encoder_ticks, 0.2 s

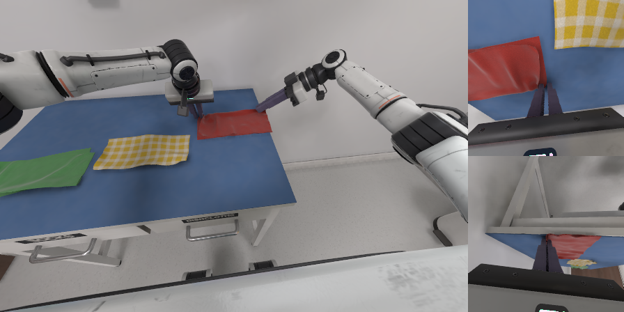R joints 71 33 -59 49 111 -74 -70, 656 -172 781, 20 74 -64, -97 26 0, 2. L joints 97 15 -102 74 74 -68 64, 650 65 778, 47 1 -88, -1 100 0, 9. Torso joints 185. Base. Head -7 52. Camera 145 -9 1148, 62 -7 -78, -12 -99 0
2858,2428,1379,2604,3308,1205,1255,2,3156,2218,882,2887,2895,1270,2782,9,185,0,0,2048,1969,2635

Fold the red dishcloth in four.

2862,2425,1382,2585,3308,1196,1242,3,3154,2217,881,2887,2894,1271,2784,6,185,0,0,2048,1971,2635
